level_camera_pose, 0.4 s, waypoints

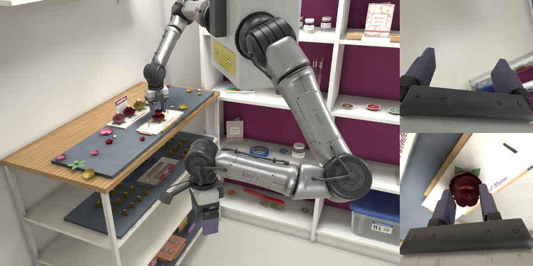R -212 664 1575, 0 100 0, 90 0 43, 40. L -12 630 781, 0 100 0, -27 0 96, 94. Base. Camera 742, -2 45 89, 100 4 0
R447666644500600500590500543040 L497657445500600500473500596094 B500500500

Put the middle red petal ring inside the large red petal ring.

R447668644500600500590500543040
